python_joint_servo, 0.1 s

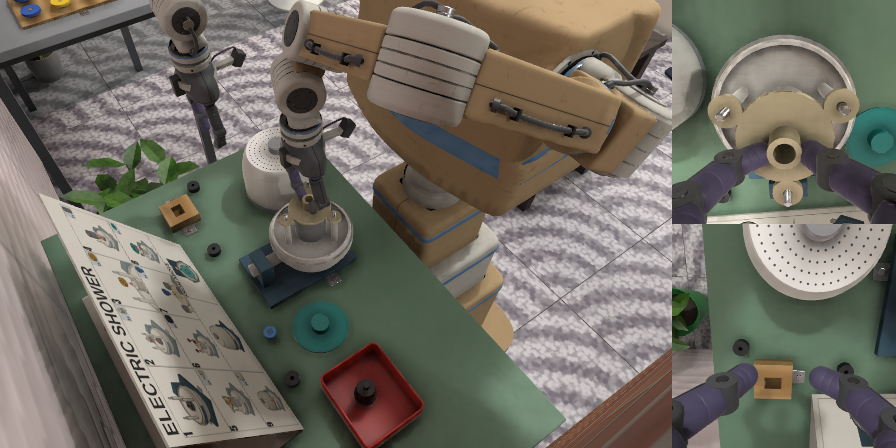R joints 127 25 -118 112 -68 25 84, 369 -208 187, 0 0 -100, 1 100 0, 33, tips 0 -25 146, 0 24 147. L joints 123 -12 -108 99 -61 27 112, 300 -4 161, 0 0 -100, 1 100 0, 15, tips 0 17 145, 0 -15 146. Torso joints 463. Base. Camera 565 477 831, -33 -49 -80, -83 56 0
right.servo_j([2.219, 0.432, -2.055, 1.949, -1.179, 0.441, 1.475])
right.gripper.move(0.033)
right.move_thumb(0.000, -0.025, 0.146)
right.move_index(0.000, 0.024, 0.147)
left.servo_j([2.145, -0.205, -1.878, 1.723, -1.071, 0.464, 1.952])
left.gripper.move(0.015)
left.move_thumb(0.000, 0.017, 0.145)
left.move_index(0.000, -0.015, 0.146)
torso.move(0.463)
base.move(0.000, 0.000, 0.000)

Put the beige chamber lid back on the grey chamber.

right.move_thumb(0.000, -0.026, 0.146)
left.servo_j([2.139, -0.206, -1.881, 1.725, -1.069, 0.455, 1.955])
left.gripper.move(0.001)
left.move_thumb(0.000, 0.015, 0.145)
left.move_index(0.000, -0.013, 0.145)
